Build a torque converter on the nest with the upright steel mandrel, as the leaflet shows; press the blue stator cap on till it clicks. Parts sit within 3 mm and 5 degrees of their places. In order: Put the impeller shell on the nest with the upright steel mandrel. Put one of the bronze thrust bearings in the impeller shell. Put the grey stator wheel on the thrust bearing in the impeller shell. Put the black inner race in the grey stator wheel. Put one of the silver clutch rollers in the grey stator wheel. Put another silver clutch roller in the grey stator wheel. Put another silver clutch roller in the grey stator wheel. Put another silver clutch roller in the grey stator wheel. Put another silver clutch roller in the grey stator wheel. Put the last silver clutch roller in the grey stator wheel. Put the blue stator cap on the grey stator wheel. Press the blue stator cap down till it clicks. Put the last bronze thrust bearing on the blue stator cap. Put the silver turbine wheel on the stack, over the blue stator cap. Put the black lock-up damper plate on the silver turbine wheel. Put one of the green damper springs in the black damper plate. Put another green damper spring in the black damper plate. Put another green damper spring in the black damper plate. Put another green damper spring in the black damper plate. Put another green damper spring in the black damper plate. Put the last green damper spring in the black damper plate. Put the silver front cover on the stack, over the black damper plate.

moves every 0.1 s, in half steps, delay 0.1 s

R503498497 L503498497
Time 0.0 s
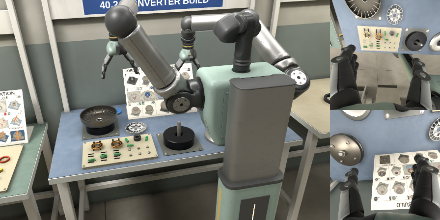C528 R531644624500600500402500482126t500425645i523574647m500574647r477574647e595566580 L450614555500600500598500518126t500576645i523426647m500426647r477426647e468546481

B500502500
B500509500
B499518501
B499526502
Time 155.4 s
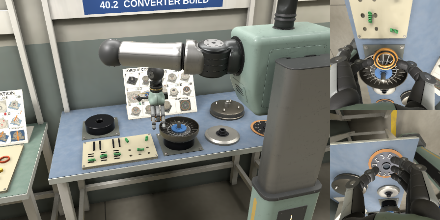C528 R660678593487599494522497403027t500477645i523522646m500521646r477522646e725575559 L496674556500600499487501599048t500535632i523421645m500468632r477416643e457575505

L594500511e529500579
L579498509e528498569
L563496507
L533500500
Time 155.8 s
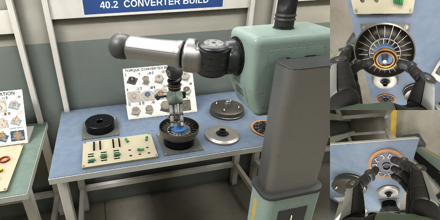C528 R660678593487599494522497403027t500477645i523522646m500521646r477522646e725575559 L515674559500600499487501599048t500535632i523421645m500468632r477416643e462575519

hold
hold
hold
hold
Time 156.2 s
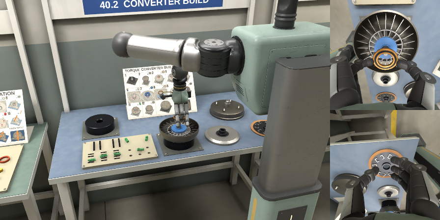C528 R660678593487599494522497403027t500477645i523522646m500521646r477522646e725575559 L517674559500600499487501599048t500535632i523421645m500468632r477416643e463575520

hold
hold
L499498499
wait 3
Li500495498r500498499
hold
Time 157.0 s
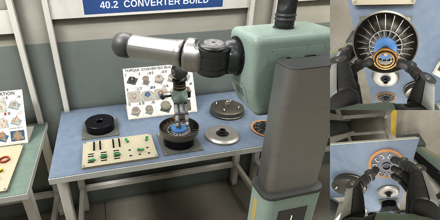C528 R660678593487599494522497403027t500477645i523522646m500521646r477522646e725575559 L517674559500600499487501599048t500535632i523421645m500468632r477416643e463575520

Li500495498
Li500495497
Li500495497r500498499
Li500495497
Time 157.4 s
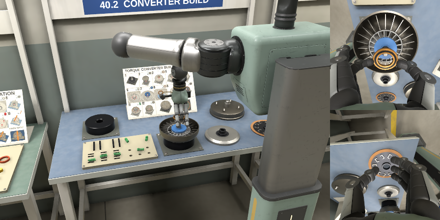C528 R660678593487599494522497403027t500477645i523522646m500521646r477522646e725575559 L517674559500600499487501599048t500535632i523415642m500468632r477414642e463575520

Li500496497
Li500496497r500498499
hold
hold
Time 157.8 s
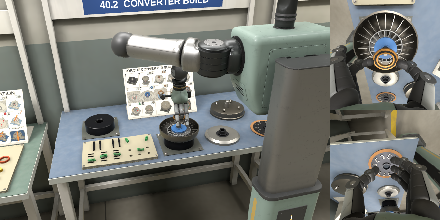C528 R660678593487599494522497403027t500477645i523522646m500521646r477522646e725575559 L517674559500600499487501599048t500535632i523410639m500468632r477413642e463575520

L500522497
L500542494
L499546496
L500540497500500500500
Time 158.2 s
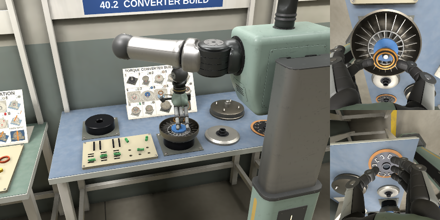C528 R660678593487599494522497403027t500477645i523522646m500521646r477522646e725575559 L517680558500600499487502599048t500535632i523409637m500468632r477412641e463579521

L500532497
L500522497
L500514497
L500512497i500496497r500498499
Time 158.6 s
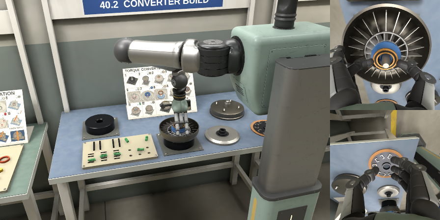C528 R660678593487599494522497403027t500477645i523522646m500521646r477522646e725575559 L517687559500600498487502599048t500535632i523409637m500468632r477411640e464581522

L502510496
Li500496497r500498499
L500506492i500496497
Li500496497r500498499
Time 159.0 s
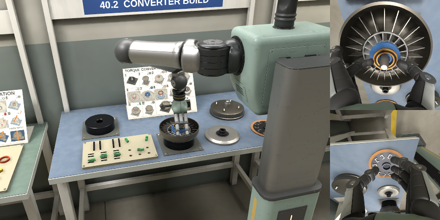C528 R660678593487599494522497403027t500477645i523522646m500521646r477522646e725575559 L517688559501600497487503599048t500535632i523405635m500468632r477409639e464582523

Li500496497
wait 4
L500506489
hold
hold
hold
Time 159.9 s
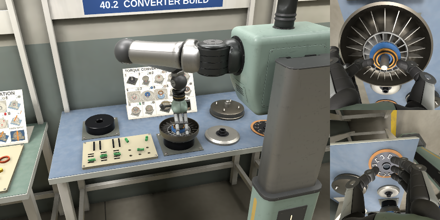C528 R660678593487599494522497403027t500477645i523522646m500521646r477522646e725575559 L517688559501600496487504599048t500535632i523400631m500468632r477410639e464582523

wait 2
L502506487
hold
L502508487
hold
Li500497498r500498499
hold
Lt500497499i500499499m500505499r500499499
Lt500499500m500502500r500501500
L502506487t500500501i500501501m500500501r500501501
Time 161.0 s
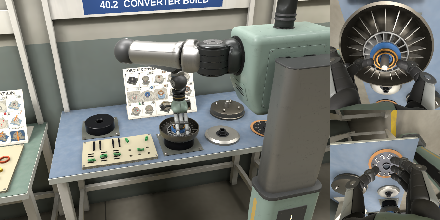C528 R660678593487599494522497403027t500477645i523522646m500521646r477522646e725575559 L517688559502600496487504599048t500535632i523398630m500468632r477410639e464582523

L500504489t500501501i500501501m500499501
L502500490t500501501i500502501m500498502
L502480490t500502502i500501501m500498502r500501501e496486496
L500456492t500502503i500501500m500498503r500499499e495476491
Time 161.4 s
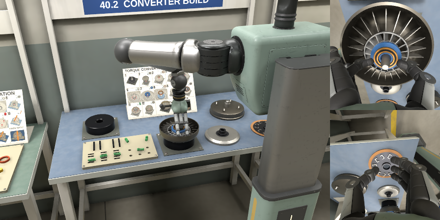C528 R660678593487599494522497403027t500477645i523522646m500521646r477522646e725575559 L517687558501600496487504599050t500535633i523400631m500467633r477413641e464581522

L500444497t500502502i500500499m500498502r500496497e493472490
L501452499i500499499r500491493e496474493
L500474497t500500499i500497498r500491494
Lt500500499i500498499m500499500r500486489
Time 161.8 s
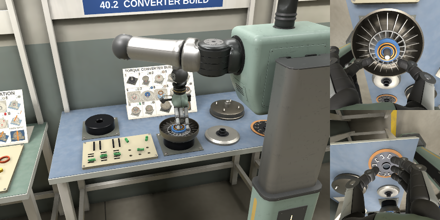C528 R660678593487599494522497403027t500477645i523522646m500521646r477522646e725575559 L517677558501600498487502599054t500538635i523399630m500465636r477411640e463576520

Lr500489491
Lr500493494
Lr500493494
Li500499499
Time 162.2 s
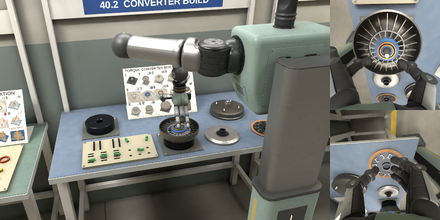C528 R660678593487599494522497403027t500477645i523522646m500521646r477522646e725575559 L517677558500600498487502599055t500537635i523398630m500465636r477403634e463576520

Lr500496496
Lr500498498
hold
hold
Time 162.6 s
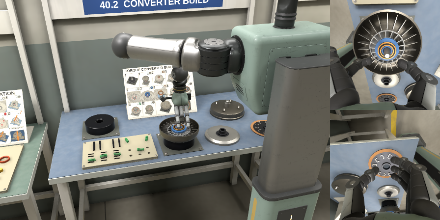C528 R660678593487599494522497403027t500477645i523522646m500521646r477522646e725575559 L517677558500600498487502599055t500537634i523397629m500465636r477398629e463576520

Lt500502502m500498502
Lt500511507m500489507
Lt500524511m500476511
Lt500530509m500472509
Lt500526504m500477504
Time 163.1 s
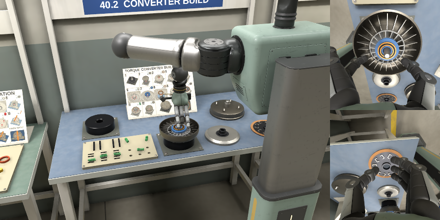C528 R660678593487599494522497403027t500477645i523522646m500521646r477522646e725575559 L517677558500600498487502599088t500553643i523397629m500447645r477397629e463576520

Lt500515501m500485500
Lt500509499
Lm500496500
hold
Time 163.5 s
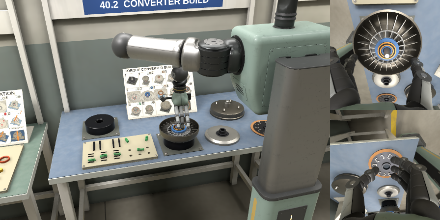C528 R660678593487599494522497403027t500477645i523522646m500521646r477522646e725575559 L517677558500600498487502599126t500575645i523397629m500426646r477397629e463576520

Rt500497501i500505502m500503501r500505502
Rt500484505i500520504m500516504r500520504
Rt500469505i500545501m500534504r500545501
Rt500457501i500567487m500544500r500567487
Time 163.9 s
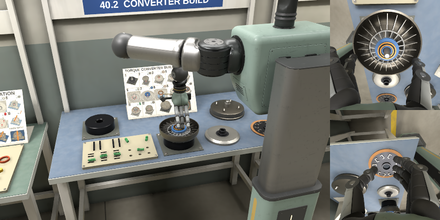C528 R660678593487599494522497403055t500464649i523542650m500537650r477541651e725575559 L517677558500600498487502599126t500576645i523397629m500426647r477397629e463576520

Rt500461496i500559480m500537496r500559480
Rt500473495r500537481
Rt500485495
Ri500507495r500507495
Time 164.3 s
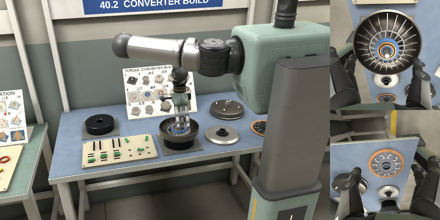C528 R660678593487599494522497403126t500428646i523599632m500572647r477599632e725575559 L517677558500600498487502599126t500576645i523397629m500426647r477397629e463576520

Rt500497499i500504497
R490498495501492499500t500502500m500497500 L503498500t500496500m500504500
R474500489503478494500t500506500m500493500 L508498500500504497500t500492500m500507500
R462500486503468492500t500510500m500490500 L515500502500506494500t500490500m500510500
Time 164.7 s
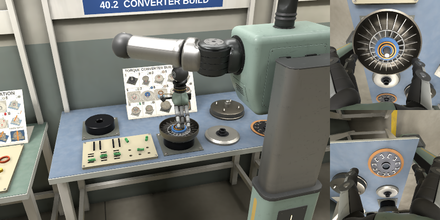C528 R659678592488599494527498404126t500427645i523603629m500571647r477603629e724575560 L518676558501600498488502599126t500574645i523397629m500428647r477397629e463576521

R458500484502466490500t500510500m500490500 L518500502502508493500t500490500m500510500
R457500483505464490500t500509500m500490500 L524498502500510492500t500491500m500510500
R460500483506464492500t500508500m500489500 L527498503500510492500t500492499m500510499
R463500483506464492500t500506499m500489499 L528498504500510492500t500493499m500510499
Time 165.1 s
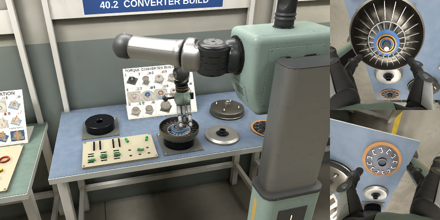C528 R649678589497600496554498416100t500439646i523603629m500557647r477603629e713574572 L523676559507600498495502600100t500561645i523397629m500443647r477397629e463576522

R461500481506464492500t500506499m500489500 L531498504500510492500t500494500m500510500
R461500481505466493500t500507499m500489500 L529500506500510492500t500493500m500510500
R460500483507464493500t500508499m500489500 L529500506499510490500t500492500m500511500
R461500484507466493500t500508500m500488500 L528498504499510490500t500492500m500512500
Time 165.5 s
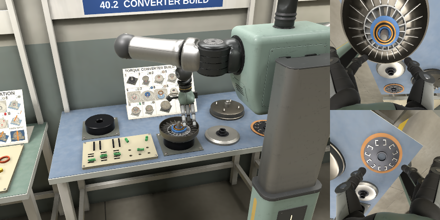C528 R642679586503600499572497431082t500445645i523603629m500545647r477603629e705573578 L529677561512599498502502600084t500555645i523397629m500453647r477397629e464577524

R463500483507466493500t500509500m500488500 L528498504500512492500t500491500m500512500
R463500483509466495500t500509500m500488500 L528500504500512492500t500491500m500512500
R461502481507464496500t500509500m500488500 L529500506499510490500t500491500m500512500
R461502481507464496500t500509500m500488500e444496524 L529500508499510490500t500492500m500512500
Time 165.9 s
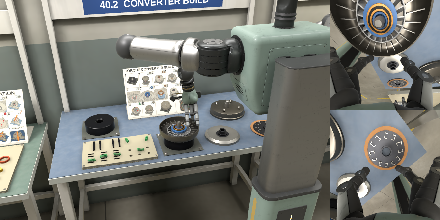C528 R633679583507600507588497452059t500455645i523603629m500531647r477603629e693573585 L535677562519598496511502599060t500546645i523397629m500467647r477397629e466578526

R463500483510464496500t500509500m500488500 L529500508498510491500t500492500m500512500e513502520
R463500483511466498500t500511500m500489500 L527502508498510491500t500490500m500512500e513500520
R464500481510466499500t500512500m500495500 L528502510499512490500t500489500m500505500
R465500483509466498500t500512500m500496500 L528502510500510492500t500488500m500505500
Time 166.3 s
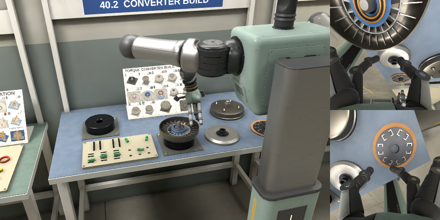C528 R625680580507599516597497477035t500465645i523603629m500517647r477603629e680573590 L542677564525597492519503598037t500536645i523397629m500481647r477397629e468579530

R463500483510464499500t500512500 L528502510499510493500t500488500m500503500
R463502483510464499500t500512500m500498500 L528502510498510491500t500487500m500503500
R464502481510464502500t500503499m500495498 L528502513498510491500
R464500481510466502500t500511496i500497503m500481492r500498502 L526504511498512491500t500492497i500502502m500513495r500502502
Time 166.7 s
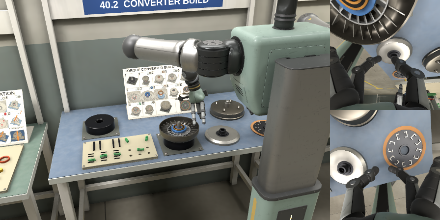C528 R616680577502597524600496504019t500478645i523603629m500515647r477603629e669574593 L548678567530595489527503596020t500523645i523397629m500485647r477397629e471580533

R464500481510466502500t500502500i500499500m500501500r500500499 L526504511498512491500t500498500i500501500m500501500r500499500
R464502484510466502500t500503501m500505502e467504503 L528504513498510491500t500497500
R464502484510464505500t500501502i500501499r500501499e472504502 L526506514496510493500t500493498i500501501m500507497r500501501
R465502483510464505500t500506498i500502498m500492497r500501499e479508501 L526506514496510493500t500500501i500498499m500497501r500500499
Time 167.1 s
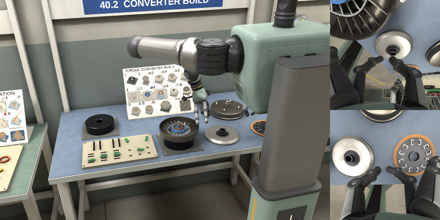C528 R608680574494595531595496530012t500482644i523599632m500512646r477600632e660576594 L553678570535592484535503594012t500518645i523399630m500488646r477398629e475582538

R467502482510464505500t500515493i500499500m500476488r500499501 L526506514496510493500t500499500i500499500m500500499
R464496484508466506500t500501500i500504496m500503501r500504496 L525500515498510491500t500501501m500493502
R465500483508466506500t500497502i500504496r500504496 L524506511498510491500m500496501r500498498
R465500483508464506500i500504496 L524504511497508494500r500498498
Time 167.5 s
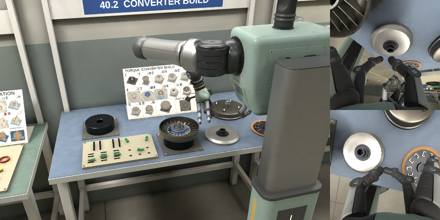C528 R598681570480592534582497557005t500487643i523597634m500509645r477600632e655579594 L559680574540589478544503590012t500516645i523397629m500487646r477401633e481584544

R465502483508464506500i500504496r500504496 L521504511497508494500
R465500486507466507500r500504496 L517504509499506496500
R464500484507466510500i500504496 L514502506497506497500r500498498
R465500483505466509500 L513502505497506497500
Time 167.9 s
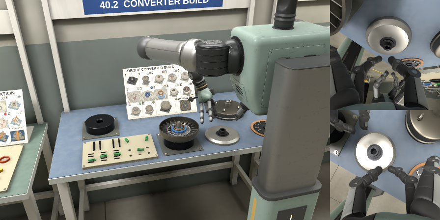C528 R591681567469589532567496575012t500485645i523597634m500514646r477599632e657582594 L563681576541587474548503588013t500516645i523397629m500486646r477402634e484586547

R470500485505468509500 L511502503
R476498489504476507500 L507500502500502497500r500497498
R489498494
L500498497500500500500r500496497
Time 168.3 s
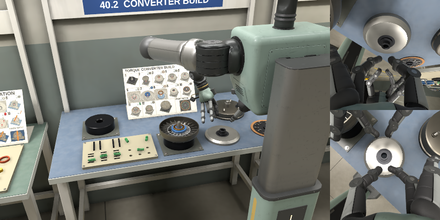C528 R585682565459587528550496586012t500485645i523597634m500514646r477599632e665585593 L565682577542586472550503586013t500516645i523397629m500486646r477403634e486586549

Lr500495496
hold
hold
hold
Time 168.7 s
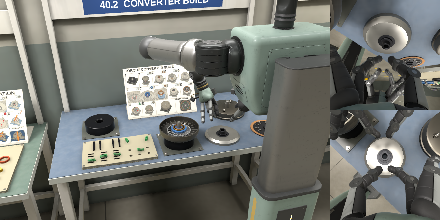C528 R585682565458587528550497586012t500485645i523597634m500514646r477599632e666586593 L564682577542586472550503586013t500516645i523397629m500486646r477398630e486586549

L501498499
hold
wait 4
R481522512 L517524489
R465546524e487528501 L531550480
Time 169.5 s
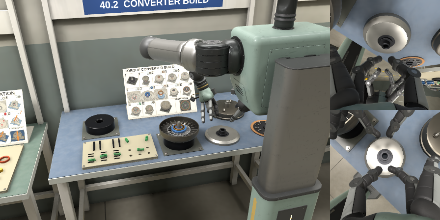C528 R584682565458587528550497586012t500485645i523597634m500514646r477599632e666586593 L565682577542586472550503586013t500516645i523397629m500486646r477397629e486586549

R475566517e492544494 L522566485
R491574505e505550493 L507568496
R500564500e505544490 L502558496
R501542499e503526494 L502538496
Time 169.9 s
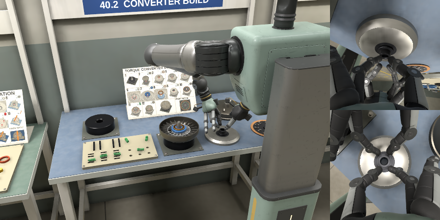C528 R580697569459587527550497586012t500485645i523597634m500514646r477599632e664595592 L569697574542586472550504586013t500516645i523397629m500486646r477397629e491594550

R499526499 L506524495
R493516501 L509516492
R486508505t500499500 L513508491
R484502509 L518504487
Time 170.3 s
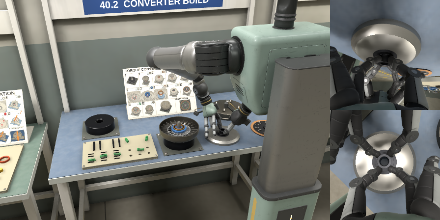C528 R579702569458587527550497587013t500484645i523597634m500515646r477599632e663599591 L570701574542586473550503587014t500516645i523397629m500484647r477397629e493598551

R485502511 L518502487
Rt500503499i500506495m500494498r500503498 Lt500494498i500501501m500510497r500502502
Rt500506498i500504497m500490497r500501499 Li500503502r500504503
Ri500502498r500499500 Li500503503
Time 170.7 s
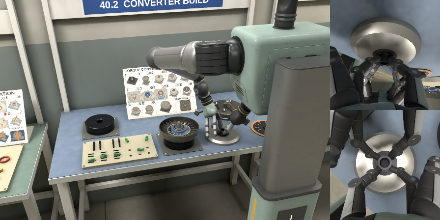C528 R578702569459587527550497587017t500482645i523598633m500517646r477600631e662599591 L570701574542587474549503587017t500517645i523398630m500482647r477398630e493598551

R488502508r500498502 Li500503502r500503502
Rr500497503 L515502486i500504503r500503502
R487502509i500497502 L516502485
R485500511r500499500
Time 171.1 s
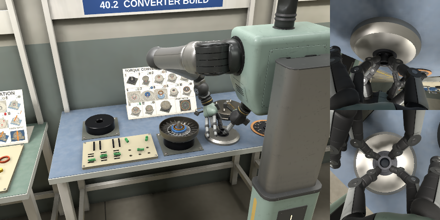C528 R578702569459587527550497587017t500482644i523599632m500517646r477599633e662599591 L570701574542587474549503587017t500517645i523403633m500482647r477403633e493598551

Rr500501499 L519500485
R485494511 L519496485
R485490511 L519490485
R485484511 L518484487
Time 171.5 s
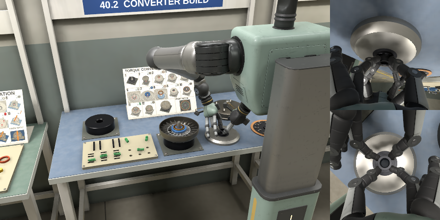C528 R578702569459587526550497587017t500482644i523596634m500517646r477596635e662599591 L570701574541587474549503587018t500518645i523404634m500482647r477404634e493598551

R485476511 L518478487
R486464508 L518468487t500492498m500512496
R488454508t500508498m500488496 L518458487t500491497i500501501m500514495r500501501
R487442509t500509497i500499501m500486495r500502498 L516446488
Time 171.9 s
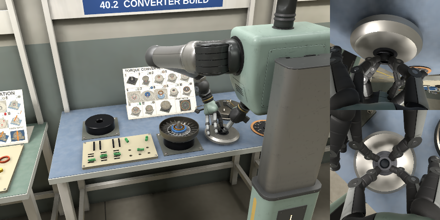C528 R578697569459587526550497587018t500481645i523596634m500518647r477596635e662596592 L571696573541587473549503587019t500519645i523404634m500482647r477404634e491595550

R487434509 L515438489t500489496i500502502m500516494r500502502e494464505
R487422509t500511496i500498502m500484494r500502499 L516426491t500488496i500502502m500517494r500502502e493460504
R486414508 L516418488t500487495m500519493r500503502e489462497
R483408508503500503500t500513495i500497502m500482493r500502498 L513412488t500486495i500499499m500520492e487460495
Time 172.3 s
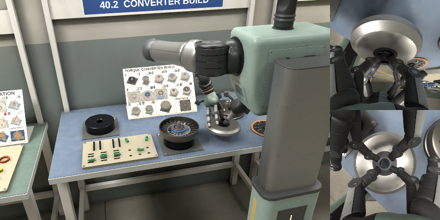C528 R578685570459587526550497587018t500481645i523595635m500517647r477596635e662589593 L571684574541587473549503587018t500519645i523405636m500482647r477405636e489589550

R474408505t500514495i500498501m500480492 L503412486e483458491
R449428498i500498501m500479492r500497502 L478432479t500485494m500522491r500501501e471462480
R421448494t500515494i500498501m500478491r500495503 L452452474t500484494m500523490r500502501
R404472490t500516494m500477490r500495504 L433476472t500483493i500497498m500525489
